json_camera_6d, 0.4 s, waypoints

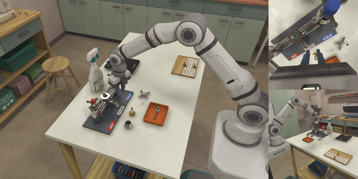R -74 12 1161, 1 75 66, 74 -45 50, 24. Base. Camera 900, -1 -75 -66
{"arm": {"position": [-0.074, 0.012, 1.161], "rotation": [-0.675, -0.485, 0.556, 0.738, -0.454, 0.499], "gripper": 0.024}, "base": [0.000, 0.000, 0.000]}

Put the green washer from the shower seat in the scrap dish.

{"arm": {"position": [-0.160, -0.007, 1.144], "rotation": [-0.675, -0.487, 0.554, 0.738, -0.455, 0.499], "gripper": 0.024}, "base": [0.000, 0.000, 0.000]}
